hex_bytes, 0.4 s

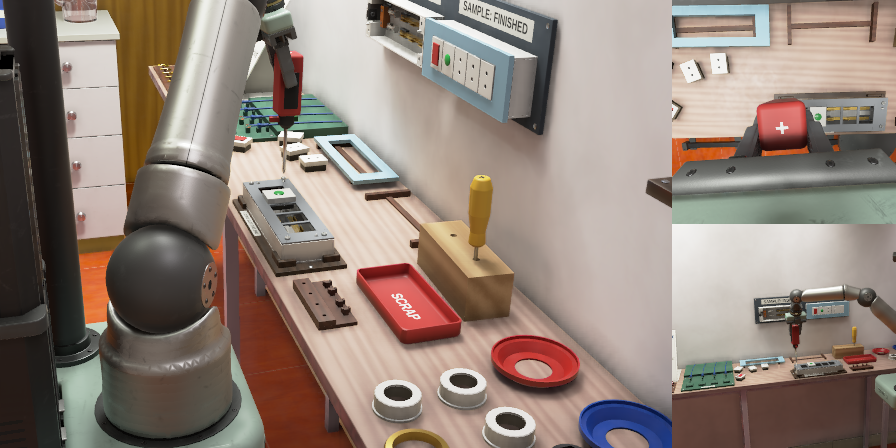R -77 378 1491, 25 96 9, 37 -1 -93, 42. Base. Camera 619, 1 40 92, 100 -3 0

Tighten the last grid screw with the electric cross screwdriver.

7FE7F77C37A57F793FBD7800800800
